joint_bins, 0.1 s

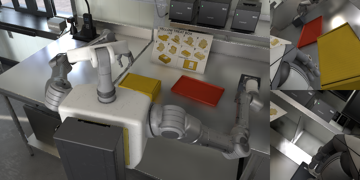R joints 19 50 1 76 74 -12 -25, 765 -629 78, 78 -1 -63, 63 -1 78, 19, tips 16 33 134, 25 68 136, 6 68 135, -11 69 131. L joints 65 46 -43 88 96 -76 -33, 703 144 143, 0 0 -100, -15 99 0, 30, tips 15 -28 134, 25 -74 135, 6 -73 135, -11 -75 131. Torso joints 734. Base. Camera -537 -279 973, 75 22 -62, 27 -96 -1

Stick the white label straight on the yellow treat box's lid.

128 128 128 128 128 128 128 45 129 129 128 128 126 128 128 127 128 128 126 128 128 128 128 128 128 128 128 72 128 128 128 128 128 128 128 128 128 128 128 128 128 128 128 128
